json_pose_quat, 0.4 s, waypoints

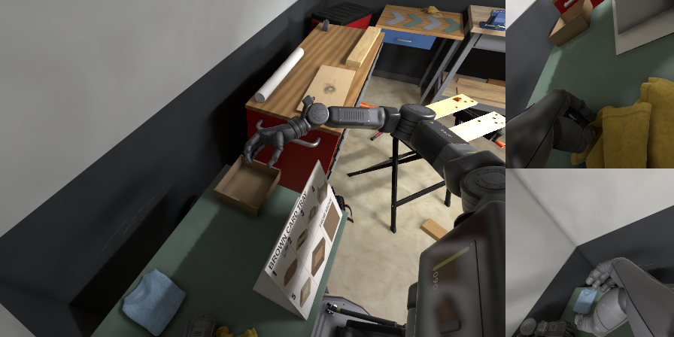R 513 -186 1182, -6 95 -31, 100 6 0, 51, tips 15 14 124, 21 80 125, 4 80 125, -13 80 121, -27 83 109. L 480 217 815, 0 0 -100, -44 90 0, 0, tips 16 -44 122, 21 -60 125, 4 -60 125, -12 -56 122, -27 -57 109. Base. Camera 308 229 1689, 31 -57 -76, -89 -46 -2
{"right": {"position": [0.513, -0.186, 1.182], "rotation": [0.430, -0.553, -0.589, -0.402], "gripper": 0.051, "thumb": [0.015, 0.014, 0.124], "index": [0.021, 0.080, 0.125], "middle": [0.004, 0.080, 0.125], "ring": [-0.013, 0.080, 0.121], "little": [-0.027, 0.083, 0.109]}, "left": {"position": [0.480, 0.217, 0.815], "rotation": [0.000, -0.225, 0.974, 0.001], "gripper": 0.000, "thumb": [0.016, -0.044, 0.122], "index": [0.021, -0.060, 0.125], "middle": [0.004, -0.060, 0.125], "ring": [-0.012, -0.056, 0.122], "little": [-0.027, -0.057, 0.109]}, "base": [0.000, 0.000, 0.000]}

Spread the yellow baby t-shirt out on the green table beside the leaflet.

{"right": {"position": [0.514, -0.186, 1.181], "index": [0.021, 0.079, 0.125], "middle": [0.004, 0.079, 0.125], "little": [-0.028, 0.082, 0.109]}, "left": {"position": [0.481, 0.216, 0.832], "rotation": [-0.002, -0.223, 0.975, 0.000], "thumb": [0.019, -0.063, 0.112], "index": [0.020, -0.048, 0.121], "middle": [0.005, -0.053, 0.122], "ring": [-0.012, -0.055, 0.122]}}
